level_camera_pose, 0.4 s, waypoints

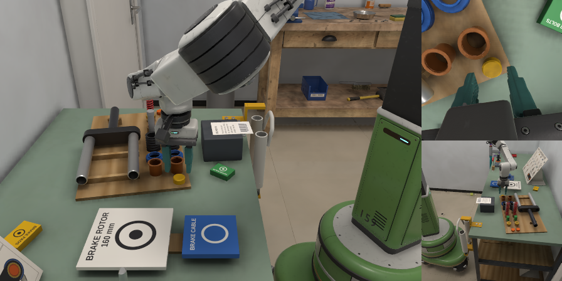R -78 500 751, 0 100 0, 100 0 -8, 42. Base. Camera 558, 0 49 87, 100 0 0
R480625438500600500600500492042 B500500500

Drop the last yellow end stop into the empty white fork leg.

R481632438500600500600500500042
